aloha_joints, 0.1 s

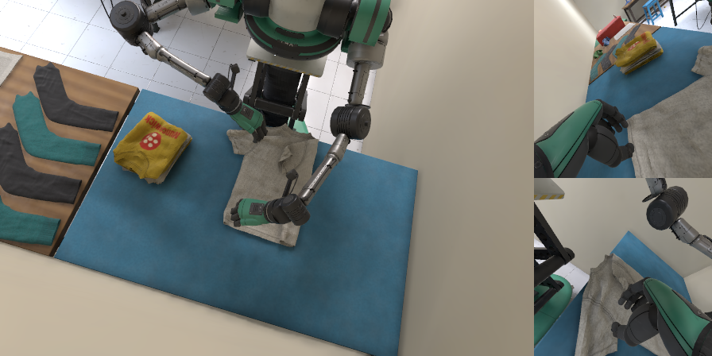R joints 72 58 -77 130 86 -56 -20, 340 -46 97, 0 1 -100, 5 100 1, 32, tips 15 23 124, 21 70 125, 4 70 125, -13 71 122, -28 72 109. L joints 70 8 -39 47 73 -82 -64, 620 24 95, 0 -4 -100, -6 100 -4, 28, tips 15 -25 124, 21 -68 125, 4 -68 125, -13 -68 121, -28 -71 109. Torso joints 245. Base. Camera 854 52 1031, -36 0 -93, -25 96 9
[1.226, 0.133, -0.679, 0.820, 1.278, -1.437, -1.114, 0.29, 0.015, -0.025, 0.124, 0.021, -0.068, 0.125, 0.004, -0.068, 0.125, -0.013, -0.068, 0.121, -0.028, -0.071, 0.109, 1.251, 1.004, -1.352, 2.264, 1.495, -0.975, -0.348, 0.33, 0.015, 0.023, 0.124, 0.021, 0.070, 0.125, 0.004, 0.070, 0.125, -0.013, 0.071, 0.122, -0.028, 0.072, 0.109, 0.245, 0.000, 0.000, 0.000]

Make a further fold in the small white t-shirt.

[1.234, 0.102, -0.689, 0.797, 1.262, -1.422, -1.098, 0.29, 0.015, -0.025, 0.124, 0.021, -0.068, 0.125, 0.004, -0.067, 0.125, -0.013, -0.068, 0.121, -0.028, -0.071, 0.109, 1.238, 1.052, -1.344, 2.276, 1.529, -0.974, -0.400, 0.33, 0.015, 0.024, 0.124, 0.021, 0.070, 0.125, 0.004, 0.070, 0.125, -0.013, 0.071, 0.122, -0.028, 0.072, 0.109, 0.245, 0.000, 0.000, 0.000]
